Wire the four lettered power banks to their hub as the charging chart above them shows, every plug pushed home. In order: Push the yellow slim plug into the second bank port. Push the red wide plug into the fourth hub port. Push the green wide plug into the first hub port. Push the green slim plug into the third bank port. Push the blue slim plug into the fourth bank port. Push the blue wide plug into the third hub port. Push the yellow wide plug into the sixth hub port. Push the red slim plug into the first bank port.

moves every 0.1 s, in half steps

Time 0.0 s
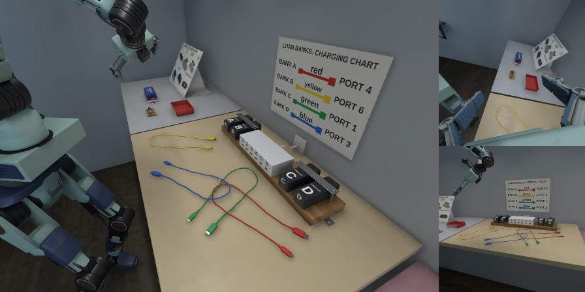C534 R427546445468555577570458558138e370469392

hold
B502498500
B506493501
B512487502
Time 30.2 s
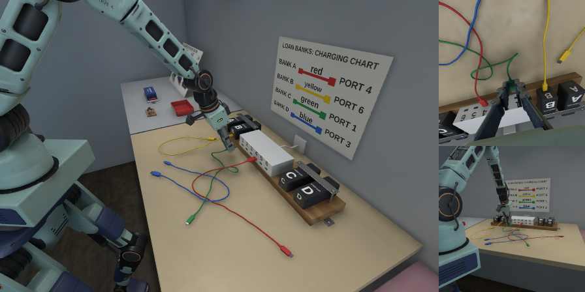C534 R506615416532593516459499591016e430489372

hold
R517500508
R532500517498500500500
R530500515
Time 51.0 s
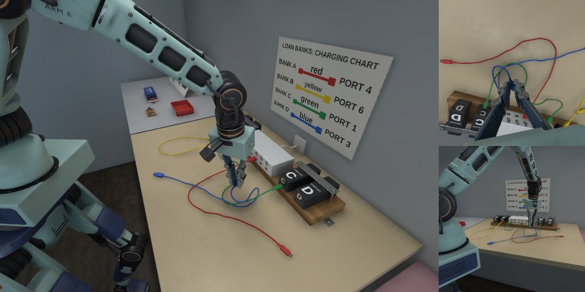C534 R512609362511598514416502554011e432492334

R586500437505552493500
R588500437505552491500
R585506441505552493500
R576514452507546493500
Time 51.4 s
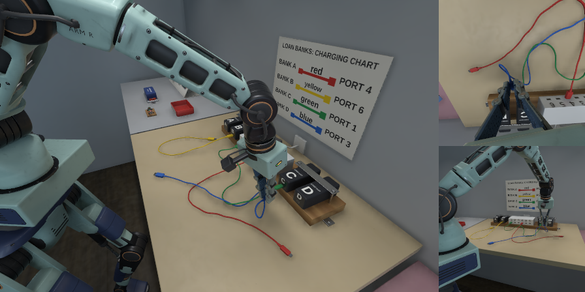C534 R531609348520597513443501582011e439499333

R565522467507538493500
R547524483503528494500
R526520497502516496500
R512510503
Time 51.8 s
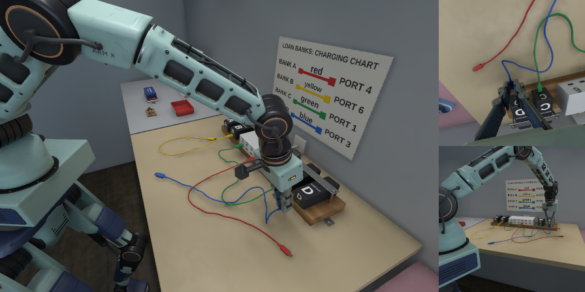C534 R540614345525596512459500591011e445506333

R506504503
R502502502500500500500
hold
R500500500
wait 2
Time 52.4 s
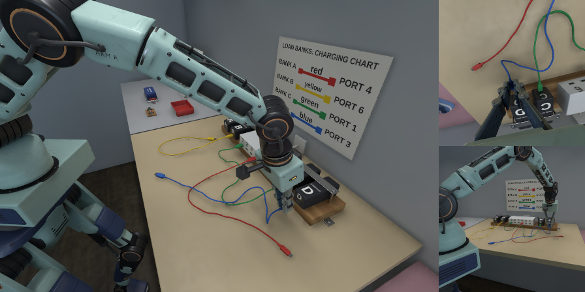C534 R541614346525596512459500591011e445507334

R513500507
R523498512
R523500512
R519502508
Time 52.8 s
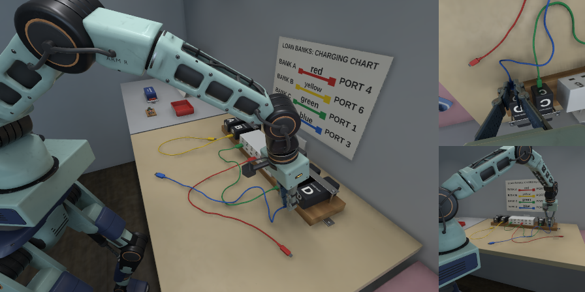C534 R544614347525596512459499591011e447510335

R513504507
R511506505
R513500507
R517500508
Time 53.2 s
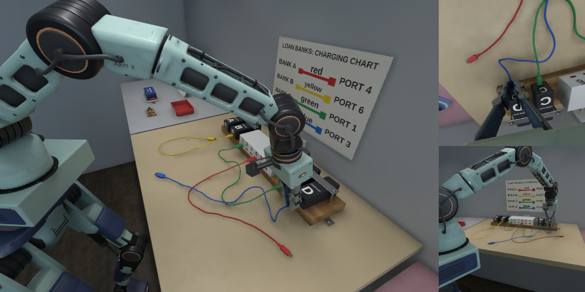C534 R546614348524596512459500591011e449512336

R521500510
R523500512
hold
R515500507
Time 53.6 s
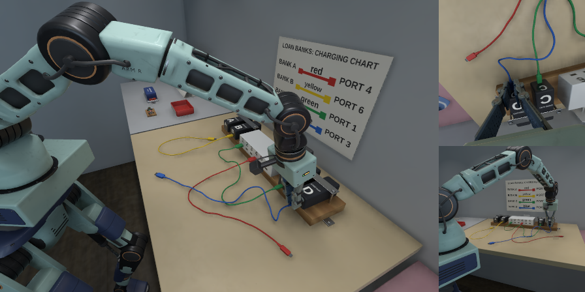C534 R548614349523597511459499591011e451515337

R506500503
R498500500
R496500498
hold
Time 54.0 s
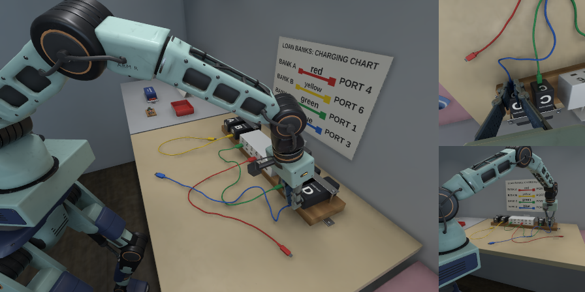C534 R547614349525596512459500591011e449512337

hold
R498500500500500500510
R498500500500500500509
hold
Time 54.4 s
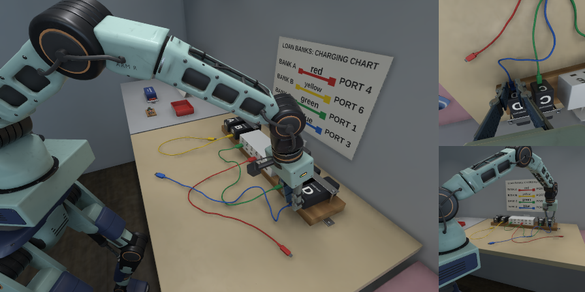C534 R547614349525596512459500591022e449512336

hold
hold
hold
R492484497
R480468498498496500515
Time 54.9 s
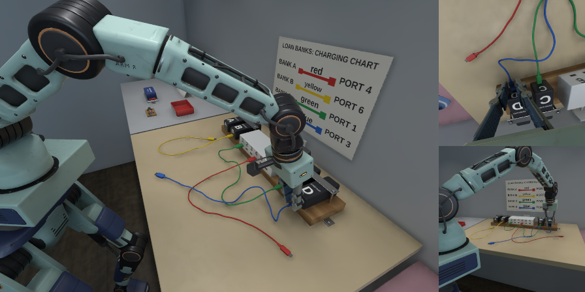C534 R547614349525596512459500591020e448511336

R458452504494478503500
R439452512490458505500
R424466524488446505500
R415484535488444505500
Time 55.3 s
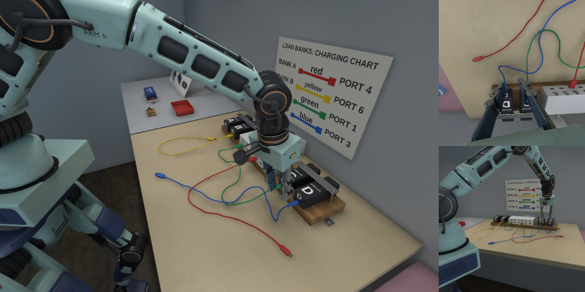C534 R534604351521597512437504577035e441500335

R413496539489444507500
R416500541491444507500
R418504540493446507500
R416504541495444507500e473476493
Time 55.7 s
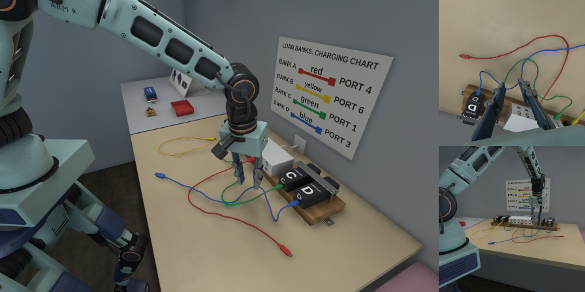C534 R516604360513599511411506544035e433492335

R415504539495444507500e473478491
R415504539495446507500
R416504543497446506500
R416502543499444508500
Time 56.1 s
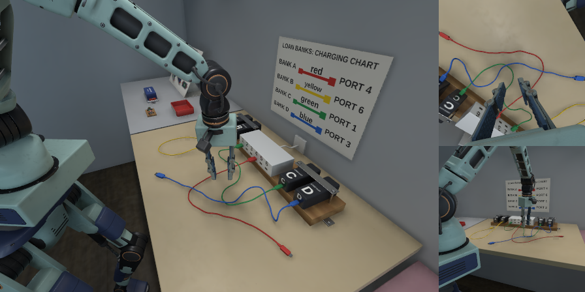C534 R497605369505599510400504503035e426486335

R417502538499446508500
R416504541501444508500
R418504540503444506500
R416504541503444506500
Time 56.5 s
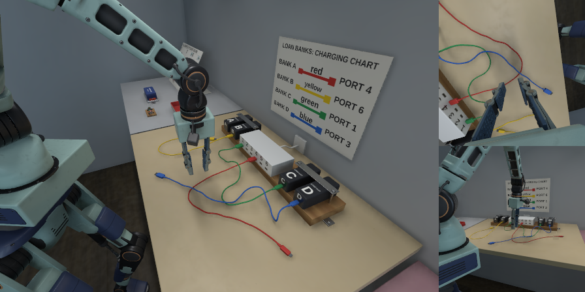C534 R479606377496599510407500462035e422483334

R414504541503446508500
R418506540505448508500
R418514540507446507500
R421524536507446507500
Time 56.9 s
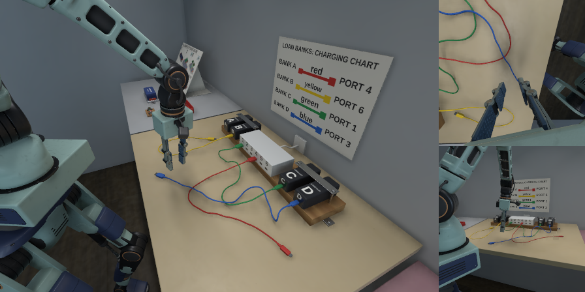C534 R460608386488599509430498428035e420481335

R431534531507450507500
R448536525509460505500
R468528517506474503500
R483518508502488502500
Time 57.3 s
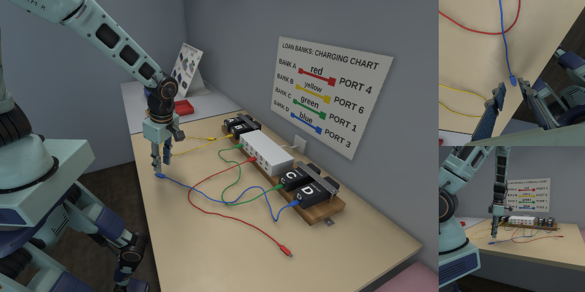C534 R449615391481598509456500410035e425485334

R492510503
R498504500
R500500500500500500500
hold
hold
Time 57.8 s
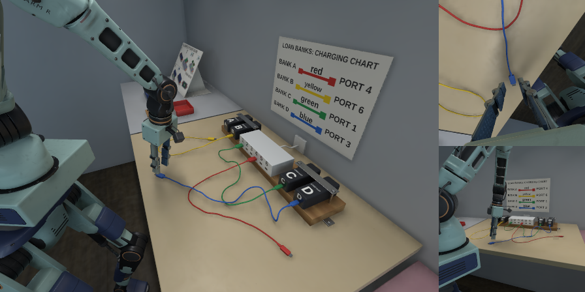C534 R447616392481598509457500410035e426486334

R494522501500500500497
R490542501
R490542503
R494530501500502500500
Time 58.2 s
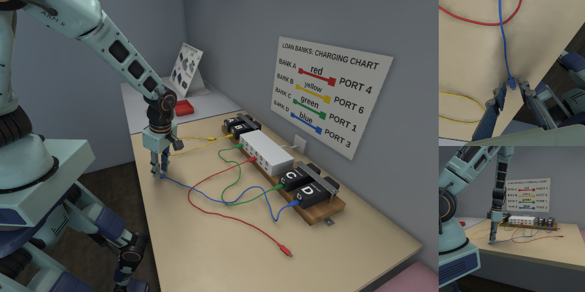C534 R446623392480598509457500410032e430489335

R496522500
R498514500
R500506500
R500506500500500500490
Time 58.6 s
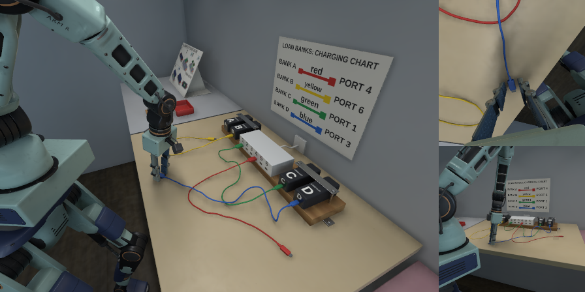C534 R446625392481598509457500410032e431490336

R500506500500500500490
R500506500500500500490
R500506500500500502490
R500506500500500502490
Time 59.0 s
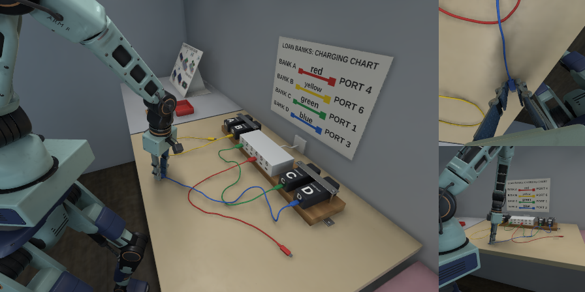C534 R446625392481598509457500410018e431490336

R500506500500500500490
R498504498500500500492
R500504498500500500492
R500504498500500500492
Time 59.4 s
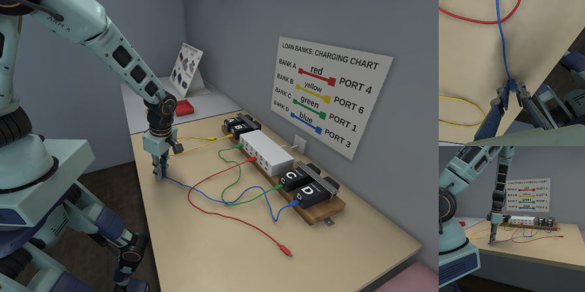C534 R446625392481598509457500410016e432490336

hold
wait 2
R504488500500504500500
R510472501498510500500
R518452502494530499500
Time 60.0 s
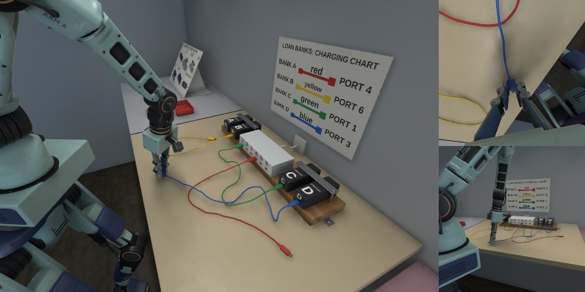C534 R447623392481598510453500412016e430488336

R528444503492548497500
R541446506491556495500
R551456507491558495500
R559470508494558497500
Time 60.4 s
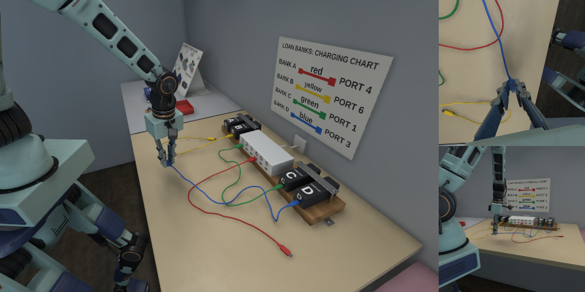C534 R455611393488599509423497437016e421481341

R565480510494560497500
R569492509496558496500
R567498509497558494500
R567500507497558494500
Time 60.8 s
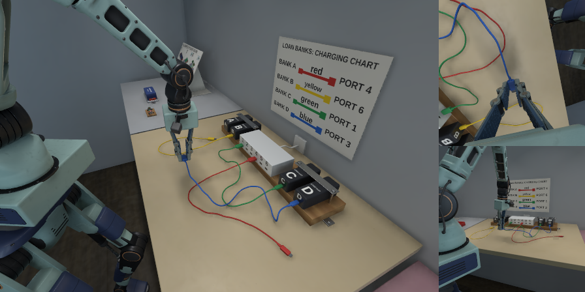C534 R469609395495599510403497477016e423481346

R569500509497560494500
R567500509499558494500
R567500509501558494500
R569500509501558494500
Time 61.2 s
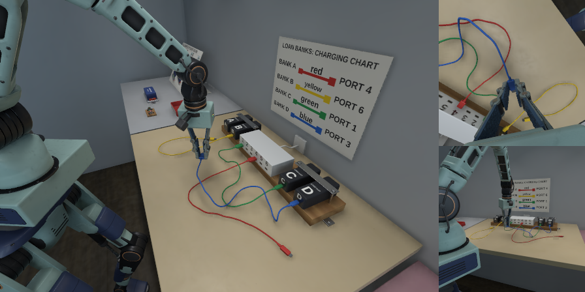C534 R484608397503599510402501522016e427483352

R569500509501558494500
R567502509503558494500
R567502509505558493500
R567506511507558493500
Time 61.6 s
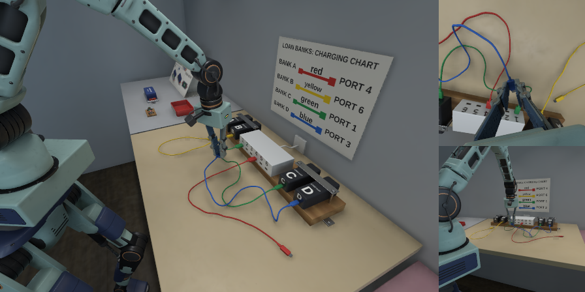C534 R500609399511599509421503562016e431487358

R567508511507558493500
R557514510508552495500
R547520511508544495500
R531520507506530495500
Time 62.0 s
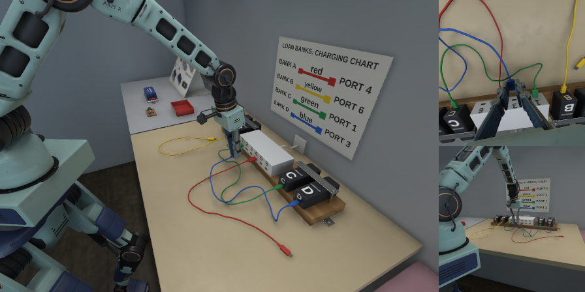C534 R513612402517598509452500587016e436492364

R517514504504518498500
R508508503
R506504503
hold
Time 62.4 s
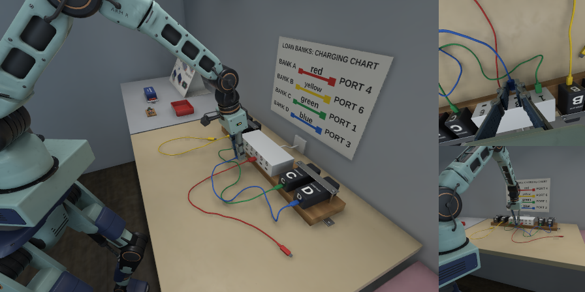C534 R515614403519598510459499591016e438494366

hold
hold
hold
R511500505
R521500510
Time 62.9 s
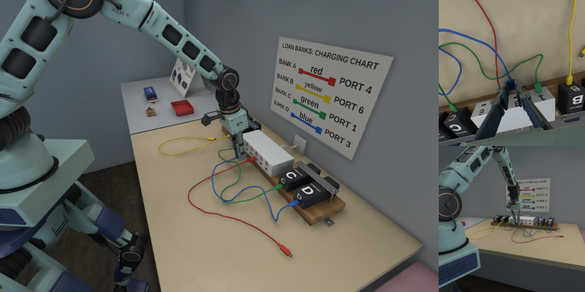C534 R516614403519598510459499591016e438495366

R521502510
R517502508
R515502507
R513504505
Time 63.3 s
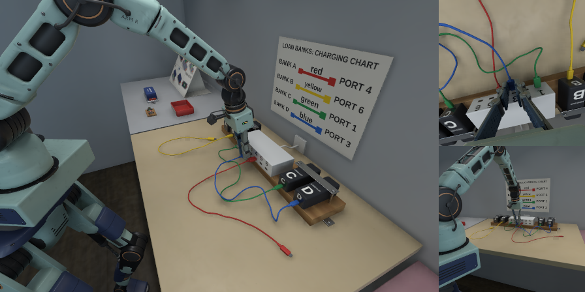C534 R520614405519598510459499591016e441498368

R513502505
R517502508
R523502510
R525502512
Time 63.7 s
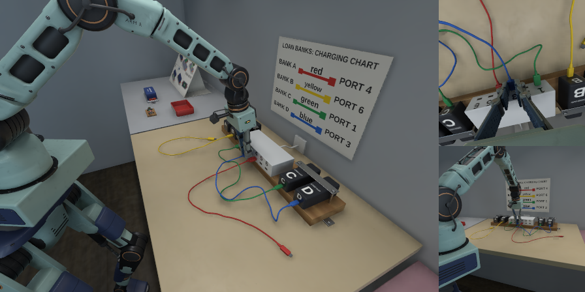C534 R522614406518598509459499591016e442500368

hold
hold
R506502503
R498502498
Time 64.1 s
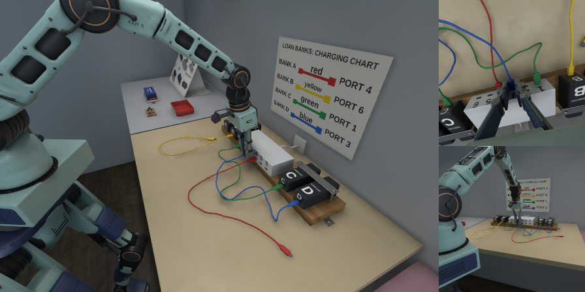C534 R522614406518598509459499591016e442500368

R496502498
hold
hold
R498502498498500500510
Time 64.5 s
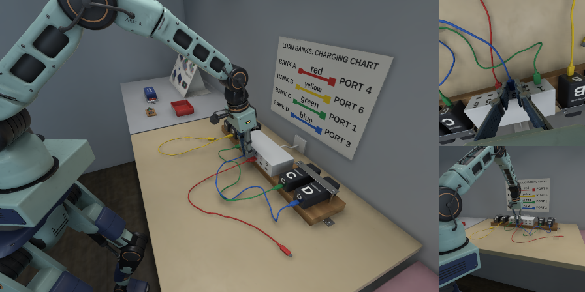C534 R522614406520598510459499591016e442499368

R498502498500500500506
R498500498500500502500
R500498500
hold
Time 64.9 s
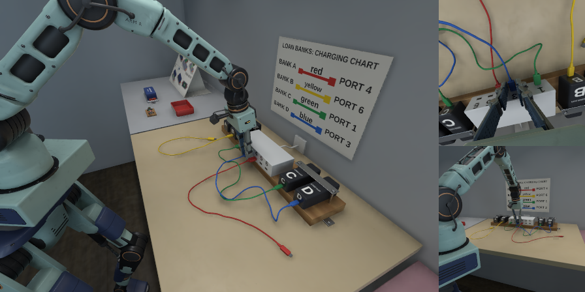C534 R522614406519598509459499591022e442499368

hold
R494484499
R484468502500502498513
R466454519500512496500
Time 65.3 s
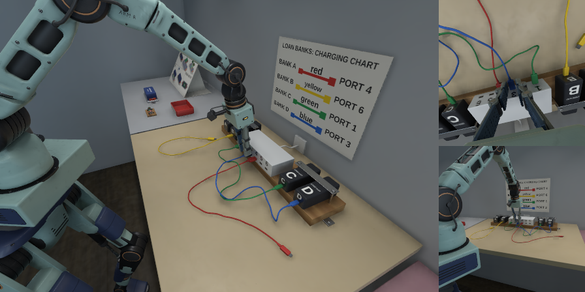C534 R519610406520598509460500592024e439496368

R450452541498520496500e451454529
R442468564498526496500
R443490574500526496500
R444502582499526494500
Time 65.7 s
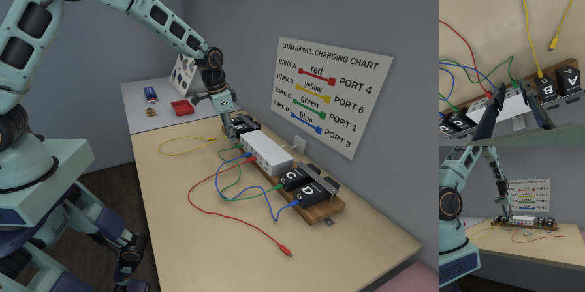C534 R507604421525597505479501598035e429489377

R448504580499526492500
R448508582499526494500
R446510582499526494500
R446518582501526492500
